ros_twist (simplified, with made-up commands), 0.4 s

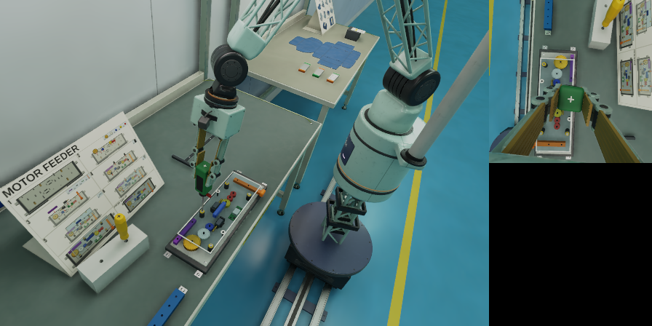R 674 468 1035, 9 20 -98, 90 -43 0, 41. Base. Camera 538 1105 1705, 2 -73 -68, -98 -15 13

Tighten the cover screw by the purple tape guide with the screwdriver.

twist: {linear: {x: 0.001, y: 0.002, z: -0.001}, angular: {x: 0.00, y: 0.00, z: 0.00}}
gripper: {position: 0.030}
cmd_vel: {linear: {x: 0.000, y: 0.000}, angular: {z: 0.000}}
